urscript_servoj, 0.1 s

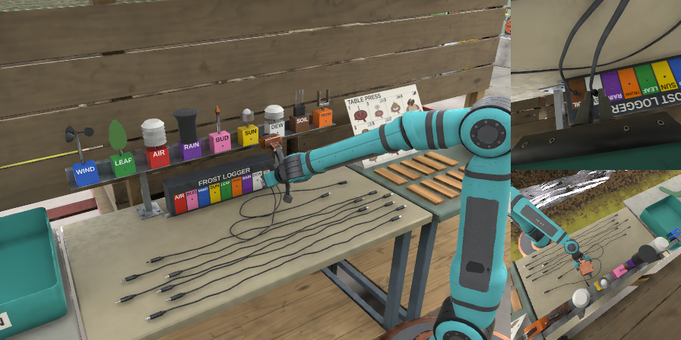R joints -22 0 120 -67 19 79, 748 206 73, 82 1 -58, 0 100 1, 10. Camera -346 925 768, 76 -47 -44, -54 -84 -4
servoj([-0.3848, -0.0040, 2.0886, -1.1733, 0.3338, 1.3851])
rq_move(231)

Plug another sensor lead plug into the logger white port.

servoj([-0.3819, 0.0471, 2.0578, -1.2433, 0.3751, 1.4815])
rq_move(254)
